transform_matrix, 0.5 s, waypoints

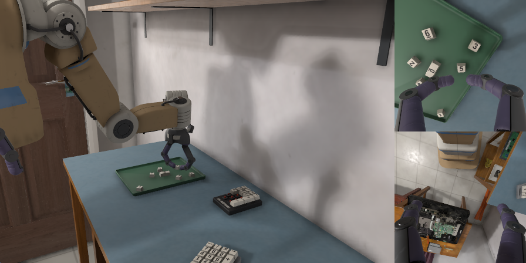R 283 26 336, 0 0 -100, 0 100 0, 126, tips 0 -74 146, 0 74 147. L -52 664 40, 0 0 -100, 97 25 0, 18, tips 0 17 130, 0 -17 130. Base. Camera 740 -11 514, -68 66 -31, 70 72 0
right matrix: -1.000 0.000 -0.002 0.283 0.000 1.000 -0.002 0.026 0.002 -0.002 -1.000 0.336; gripper: 0.126; thumb: 0.000 -0.074 0.146; index: 0.000 0.074 0.147
left matrix: -0.245 0.969 -0.002 -0.052 0.969 0.245 -0.002 0.664 -0.002 -0.002 -1.000 0.040; gripper: 0.018; thumb: 0.000 0.017 0.130; index: 0.000 -0.017 0.130
base: 0.000 0.000 0.000

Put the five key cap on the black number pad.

right matrix: -1.000 0.000 -0.002 0.283 0.000 1.000 -0.002 0.026 0.002 -0.002 -1.000 0.335
left matrix: -0.254 0.967 -0.002 -0.048 0.967 0.254 -0.004 0.666 -0.003 -0.003 -1.000 0.011; thumb: 0.000 0.018 0.130
